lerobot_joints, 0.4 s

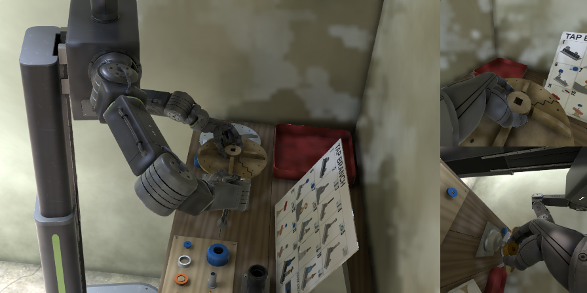R joints 76 76 -118 118 -34 33 18, 349 -184 170, 50 51 -70, -69 73 4, 22, tips 13 21 104, 20 54 106, 5 56 105, -9 36 47, -18 35 42. L joints -11 17 -40 127 -26 -61 96, 395 26 149, 38 -58 -72, -84 -55 0, 29, tips 12 -9 105, 14 -65 105, 5 -38 53, -8 -34 48, -18 -34 44. Torso joints 899. Base. Camera 93 -1470 1279, 14 79 -59, 99 -13 6
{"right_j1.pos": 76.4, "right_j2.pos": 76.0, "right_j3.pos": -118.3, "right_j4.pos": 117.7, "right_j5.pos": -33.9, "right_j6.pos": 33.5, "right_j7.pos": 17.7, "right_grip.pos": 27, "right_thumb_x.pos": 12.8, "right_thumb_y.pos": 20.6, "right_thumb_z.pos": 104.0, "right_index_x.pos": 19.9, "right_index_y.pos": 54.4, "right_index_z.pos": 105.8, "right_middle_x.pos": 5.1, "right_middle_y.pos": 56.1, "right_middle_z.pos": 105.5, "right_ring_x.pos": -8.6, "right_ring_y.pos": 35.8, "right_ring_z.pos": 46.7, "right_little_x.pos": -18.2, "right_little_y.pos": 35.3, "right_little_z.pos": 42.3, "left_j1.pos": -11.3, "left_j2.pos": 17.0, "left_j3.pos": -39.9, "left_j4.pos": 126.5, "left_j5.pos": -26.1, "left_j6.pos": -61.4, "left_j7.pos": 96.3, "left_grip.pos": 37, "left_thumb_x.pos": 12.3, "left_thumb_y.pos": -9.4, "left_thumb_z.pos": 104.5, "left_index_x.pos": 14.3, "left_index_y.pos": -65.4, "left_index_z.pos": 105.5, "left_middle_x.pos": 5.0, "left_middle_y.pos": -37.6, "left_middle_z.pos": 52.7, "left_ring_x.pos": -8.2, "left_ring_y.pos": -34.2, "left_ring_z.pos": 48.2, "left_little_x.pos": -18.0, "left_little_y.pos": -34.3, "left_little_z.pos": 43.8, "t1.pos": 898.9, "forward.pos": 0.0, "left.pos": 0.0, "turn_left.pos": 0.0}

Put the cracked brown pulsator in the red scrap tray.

{"right_j1.pos": 76.4, "right_j2.pos": 76.1, "right_j3.pos": -118.3, "right_j4.pos": 117.8, "right_j5.pos": -33.9, "right_j6.pos": 33.4, "right_j7.pos": 17.7, "right_grip.pos": 9, "right_thumb_x.pos": 13.7, "right_thumb_y.pos": 32.8, "right_thumb_z.pos": 100.9, "right_index_x.pos": 18.8, "right_index_y.pos": 47.9, "right_index_z.pos": 104.2, "right_middle_x.pos": 4.9, "right_middle_y.pos": 49.9, "right_middle_z.pos": 102.9, "right_ring_x.pos": -8.7, "right_ring_y.pos": 36.0, "right_ring_z.pos": 46.5, "right_little_x.pos": -17.9, "right_little_y.pos": 35.3, "right_little_z.pos": 42.3, "left_j1.pos": 0.6, "left_j2.pos": 17.4, "left_j3.pos": -32.2, "left_j4.pos": 115.8, "left_j5.pos": -15.8, "left_j6.pos": -60.0, "left_j7.pos": 95.8, "left_grip.pos": 18, "left_thumb_x.pos": 17.3, "left_thumb_y.pos": -40.4, "left_thumb_z.pos": 97.5, "left_index_x.pos": 16.6, "left_index_y.pos": -34.9, "left_index_z.pos": 95.4, "left_middle_x.pos": 5.0, "left_middle_y.pos": -37.6, "left_middle_z.pos": 52.5, "left_ring_x.pos": -8.2, "left_ring_y.pos": -35.1, "left_ring_z.pos": 47.2, "left_little_x.pos": -18.0, "left_little_y.pos": -35.3, "left_little_z.pos": 42.8, "t1.pos": 899.3, "forward.pos": -0.1, "left.pos": -0.1, "turn_left.pos": 0.0}
